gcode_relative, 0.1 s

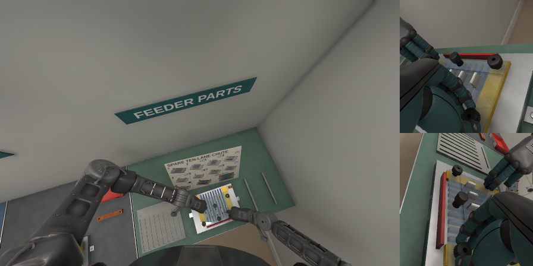R 71 -201 60, 0 0 -100, 12 99 0, 14, tips 14 33 123, 25 61 125, 7 63 125, -10 43 56. L 112 7 59, 0 0 -100, 40 92 0, 14, tips 19 -33 124, 24 -63 125, 6 -61 125, -10 -43 56. Base. Head 0 69. Camera 216 0 992, 36 0 -93, 0 -100 0

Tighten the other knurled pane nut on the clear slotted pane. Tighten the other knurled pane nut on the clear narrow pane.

T1 G91 G1 X0.0 Y0.0 Z0.0 A0.0 B0.0 C0.0 S0.0
T1 M100 (thumb) -6.2 -15.9 7.0
T1 M100 (index) 2.1 9.2 4.0
T1 M100 (middle) 1.0 9.0 5.0
T2 G91 G1 X-0.4 Y-1.3 Z0.0 A0.0 B0.0 C-4.0 S0.0
T2 M100 (thumb) -1.1 0.0 -0.1
